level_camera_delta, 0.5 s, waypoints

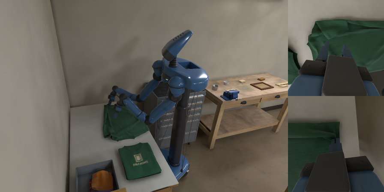R -385 1172 1941, -36 93 1, -29 -12 95, 2. L -246 1019 1478, -37 93 5, 2 -4 100, 45. Base. Camera 1206, 1 48 88, 100 -3 0

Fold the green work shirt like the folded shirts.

R499501500500500500501 L472559493501470478492 B500500500
